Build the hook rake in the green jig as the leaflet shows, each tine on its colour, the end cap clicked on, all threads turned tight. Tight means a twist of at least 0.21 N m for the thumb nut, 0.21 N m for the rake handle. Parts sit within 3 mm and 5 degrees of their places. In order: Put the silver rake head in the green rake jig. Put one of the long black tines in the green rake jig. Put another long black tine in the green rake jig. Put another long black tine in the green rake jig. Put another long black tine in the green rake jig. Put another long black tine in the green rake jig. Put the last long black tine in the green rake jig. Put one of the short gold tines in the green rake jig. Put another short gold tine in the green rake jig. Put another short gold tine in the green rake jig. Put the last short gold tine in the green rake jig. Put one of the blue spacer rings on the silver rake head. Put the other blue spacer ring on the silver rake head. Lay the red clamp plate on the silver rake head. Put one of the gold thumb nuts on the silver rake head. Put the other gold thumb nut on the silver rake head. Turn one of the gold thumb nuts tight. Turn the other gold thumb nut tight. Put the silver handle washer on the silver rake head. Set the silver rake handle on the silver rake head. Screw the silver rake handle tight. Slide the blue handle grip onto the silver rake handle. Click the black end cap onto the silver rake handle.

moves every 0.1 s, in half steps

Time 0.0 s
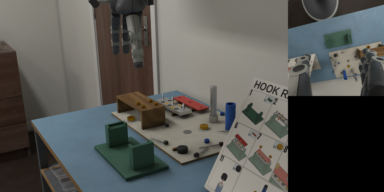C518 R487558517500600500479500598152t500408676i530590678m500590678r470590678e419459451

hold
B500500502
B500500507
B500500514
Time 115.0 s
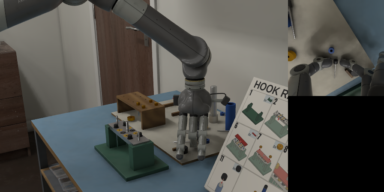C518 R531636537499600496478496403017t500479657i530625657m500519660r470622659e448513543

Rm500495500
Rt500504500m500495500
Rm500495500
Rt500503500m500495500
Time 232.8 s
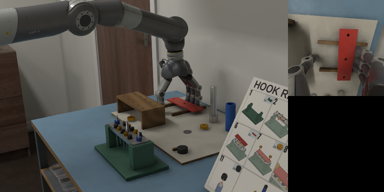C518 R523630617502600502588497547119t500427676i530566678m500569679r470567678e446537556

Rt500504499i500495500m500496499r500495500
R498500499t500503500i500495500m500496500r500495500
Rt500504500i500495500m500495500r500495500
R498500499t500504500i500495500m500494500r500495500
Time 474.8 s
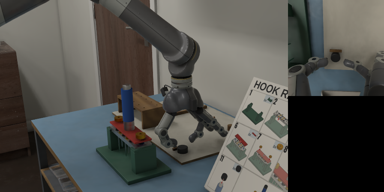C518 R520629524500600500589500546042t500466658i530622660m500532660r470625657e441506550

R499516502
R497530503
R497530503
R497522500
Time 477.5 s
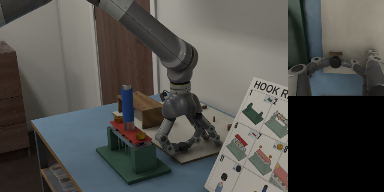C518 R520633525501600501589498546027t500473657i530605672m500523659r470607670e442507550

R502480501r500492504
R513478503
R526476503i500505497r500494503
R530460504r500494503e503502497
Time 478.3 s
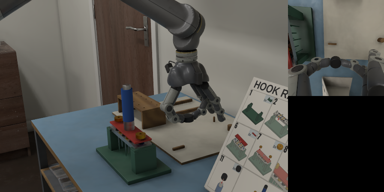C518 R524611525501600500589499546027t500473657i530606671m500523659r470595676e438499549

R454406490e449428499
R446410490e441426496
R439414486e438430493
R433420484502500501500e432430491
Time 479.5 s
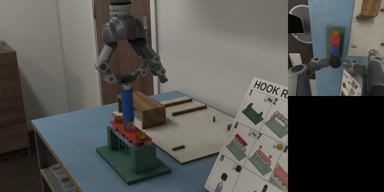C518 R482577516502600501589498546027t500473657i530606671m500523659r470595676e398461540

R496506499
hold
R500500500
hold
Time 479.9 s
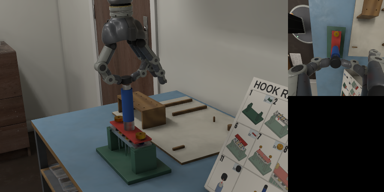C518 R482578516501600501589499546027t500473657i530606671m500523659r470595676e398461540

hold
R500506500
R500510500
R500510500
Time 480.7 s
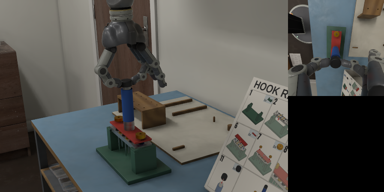C518 R482580516501600501589499546027t500473657i530606671m500523659r470595676e399462541

hold
R500506500t500506498i500502498m500491497r500501499
R500512500t500510496i500504497m500484493r500504498
R500514500t500514494i500503498m500479489r500503499
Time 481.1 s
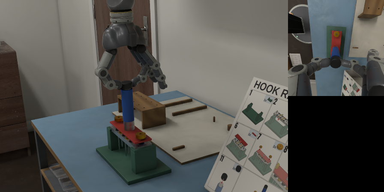C518 R482582516501600501589499546026t500473657i530605672m500522659r470597675e400462541

R500512500m500479489r500501500
R498510499t500514494i500503498m500478489r500498501
R498514499
R500516500t500513495r500498501
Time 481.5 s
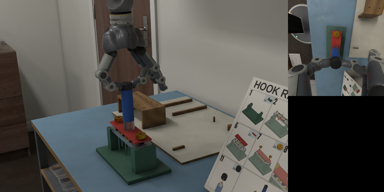C518 R482583516501600501589499546025t500474656i530606672m500522658r470596676e401462542

R500516500r500498500
hold
hold
R500508500
R500502500
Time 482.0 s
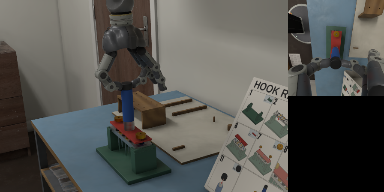C518 R482583517501600501589499546025t500474656i530606672m500522658r470594676e401462542

R500498497
R500496497
R500496500
R500496500
hold
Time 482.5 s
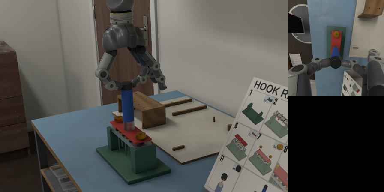C518 R482582517501600501589499546025t500474657i530606672m500522659r470594676e400462541

hold
Rt500507497i500501499m500488495
Rt500500499i500501500m500499500
Rt500499500m500501500
Rt500497500i500502499m500502500
Rt500496500m500503499
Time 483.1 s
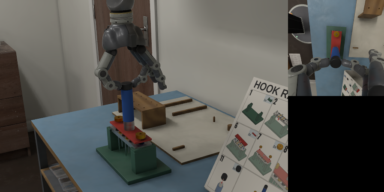C518 R482582516501600501589499546030t500471657i530606671m500525660r470594676e400462541

Rt500492500i500506496m500508500r500509496
Rt500490503i500511492m500512501r500519490
Rt500493502i500509493m500509502r500518490
Ri500509493r500516490
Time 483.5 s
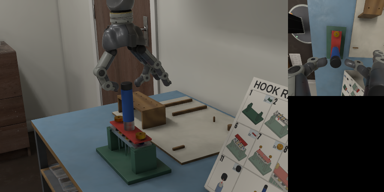C518 R482582516501600501589499546049t500463659i530615665m500535661r470611667e400462541

Ri500509492r500513490
R500490500i500508493r500511492
R498474499i500506495r500507494
R498462499r500504497
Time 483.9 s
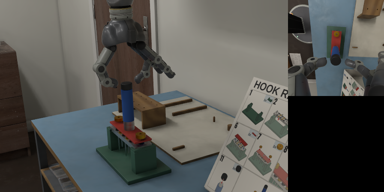C518 R482578516501600501589499546050t500462659i530624657m500536662r470623658e399461540

R500458500e481490495
R501458498r500501499
R502458501
R500460500
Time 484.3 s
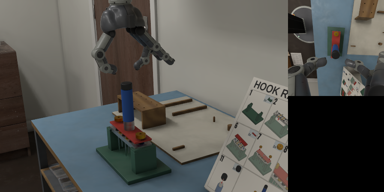C518 R482569516501600501589499546050t500462659i530625657m500536662r470622659e395458538

R500466500r500503497
R500476500
R500488500
R500498500
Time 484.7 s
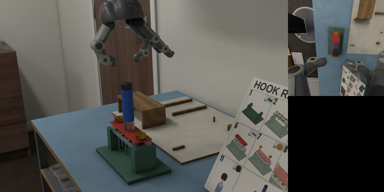C518 R482564516501600501589499546050t500462659i530625657m500536662r470622659e392457536

hold
hold
hold
hold
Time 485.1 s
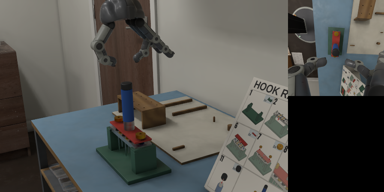C518 R482564516501600501589499546050t500462659i530625657m500536662r470622659e392457536

hold
hold
hold
hold
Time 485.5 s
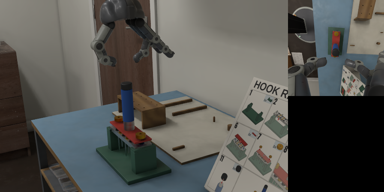C518 R482565516501600501589499546050t500462659i530625657m500536662r470622659e392457536

done
